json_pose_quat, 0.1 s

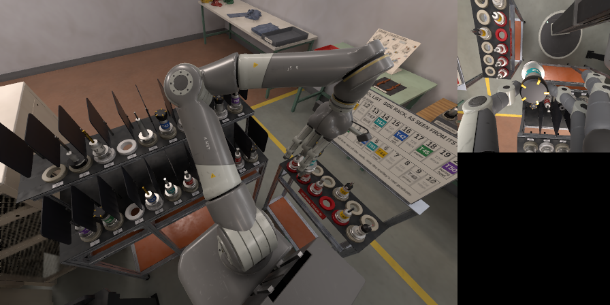R 109 -364 1365, -1 -1 -100, 15 99 -1, 43, tips 0 -34 176, 30 95 177, 0 32 178, -30 96 176. Base. Head -40 52. Camera -2 107 1842, 47 -40 -79, -64 -77 0
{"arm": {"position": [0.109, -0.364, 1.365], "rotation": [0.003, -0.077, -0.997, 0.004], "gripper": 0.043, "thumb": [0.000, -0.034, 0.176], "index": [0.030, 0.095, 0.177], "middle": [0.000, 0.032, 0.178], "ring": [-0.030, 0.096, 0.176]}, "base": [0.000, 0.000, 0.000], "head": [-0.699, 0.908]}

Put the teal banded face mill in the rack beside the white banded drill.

{"arm": {"position": [0.163, -0.333, 1.390], "rotation": [0.000, -0.008, -1.000, 0.001], "gripper": 0.028, "thumb": [0.000, -0.007, 0.166], "index": [0.030, 0.095, 0.176], "middle": [0.000, -0.009, 0.160], "ring": [-0.030, 0.095, 0.176]}}
